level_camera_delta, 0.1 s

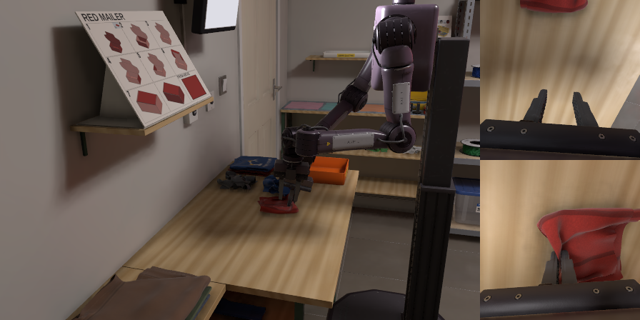R 184 716 1591, -25 97 1, -97 -25 3, 4. L 149 589 1371, -8 100 3, 99 9 -13, 40. Base. Camera 1512, -1 32 95, 100 2 0

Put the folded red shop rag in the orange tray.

R499496501500500499496 L500500500 B500500500
